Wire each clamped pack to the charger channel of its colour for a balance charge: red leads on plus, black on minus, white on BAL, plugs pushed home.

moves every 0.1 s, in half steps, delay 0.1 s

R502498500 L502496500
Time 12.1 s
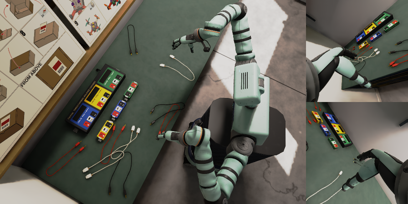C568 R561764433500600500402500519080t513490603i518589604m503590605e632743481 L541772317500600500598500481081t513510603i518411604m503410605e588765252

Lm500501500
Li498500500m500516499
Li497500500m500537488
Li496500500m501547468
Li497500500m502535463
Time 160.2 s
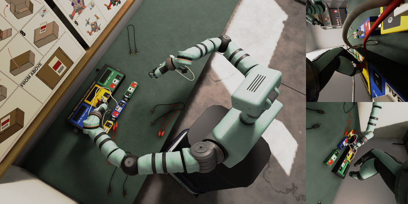C568 R523782408453577544432500427010t512523605i513556606m506536562e616765445 L451819375459566563423512437000t510468604i513449606m505462553e500771287

hold
L496516496500496498500
hold
hold
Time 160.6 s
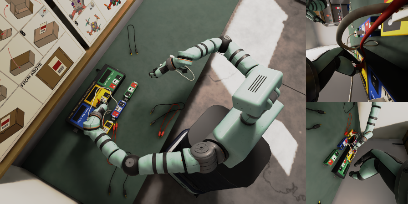C568 R523782408453577544432500427010t512523605i513556606m506536562e616765445 L451820375459567562425514435000t509466603i513448606m505462553e500771287

hold
L500506498
L502500498500500502500t505493498i503514495m500500502
L502500498t504502500i501505498m500501503
L502500496t503508501i500499499m500501508
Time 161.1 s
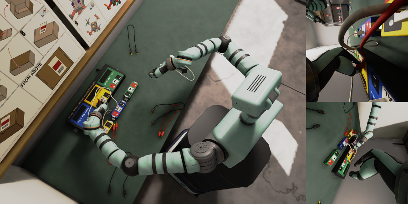C568 R522782408453577544432500427010t512523605i513556606m506536562e616765445 L452819375459567562425514436000t510467604i513448606m505462554e500770286

L506494490t503508501i499498499m500501505
L510484484
L514472480m500500502
L517464478t500501500
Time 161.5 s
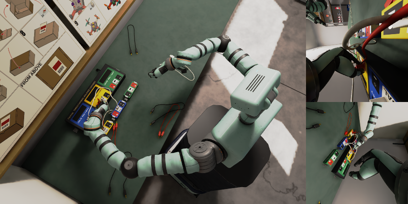C568 R522782408453577544432500427010t512523605i513556606m506536562e616765445 L453818373459567562425513435008t513475604i513445605m505464559e500768281

L519456478m500500502
L519454478m500500502
L514470486
L506488496
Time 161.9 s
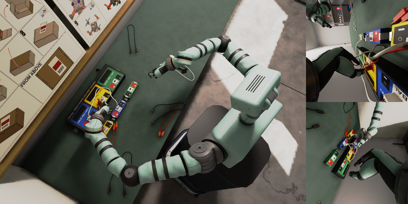C568 R522782407453577544432500427010t512523605i513556606m506536562e616765445 L456809368459567562425513435008t513475604i513446605m506464562e501763274

hold
hold
hold
hold
